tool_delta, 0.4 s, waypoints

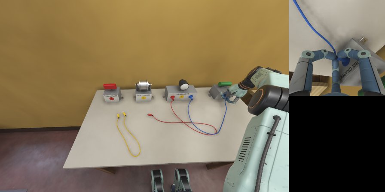R 616 543 487, -1 98 19, -5 -19 98, 8, tips 0 -12 130, 12 3 133, -12 2 132. Base. Head -2 46. Camera 582, 0 72 69, 100 0 0

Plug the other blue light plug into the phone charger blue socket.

R500496500500500500492t500505498i490498494m511499494 B500500500 E500499
